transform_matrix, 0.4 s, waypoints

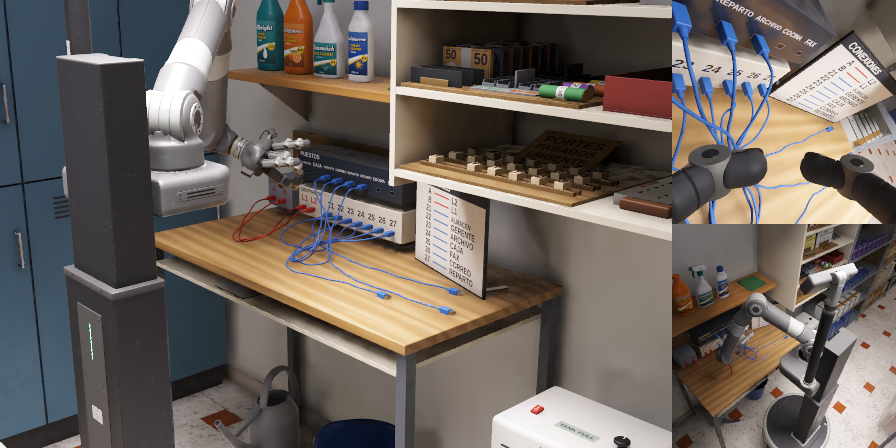R 549 156 1003, 52 -76 -39, -40 -62 68, 22, tips 0 -24 158, 30 125 157, 0 22 160, -30 122 160. Camera -931 -1673 1544, 63 72 -27, 75 -66 0
matrix: 0.756 -0.400 0.518 0.549 0.195 -0.617 -0.762 0.156 0.624 0.678 -0.388 1.003; gripper: 0.022; thumb: 0.000 -0.024 0.158; index: 0.030 0.125 0.157; middle: 0.000 0.022 0.160; ring: -0.030 0.122 0.160

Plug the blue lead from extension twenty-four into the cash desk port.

matrix: 0.636 -0.694 0.339 0.521 -0.245 -0.598 -0.763 0.060 0.732 0.402 -0.550 0.983; index: 0.030 0.125 0.156; ring: -0.030 0.125 0.157
